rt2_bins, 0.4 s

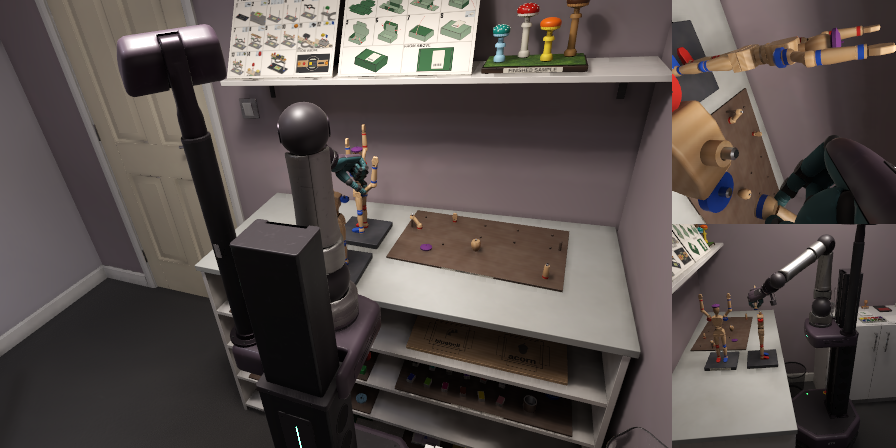R 448 44 295, 1 -64 -76, 100 2 0, 2, tips 16 34 124, 16 57 125, 7 45 62, -10 43 56, -22 42 51. Base. Camera -644 -398 859, 77 39 -50, 39 -91 -10

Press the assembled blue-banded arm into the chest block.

0 116 153 130 116 127 126 255 128 128 128 128 129 129 128 128 128 128 128 128 128 128 128 128 128 128
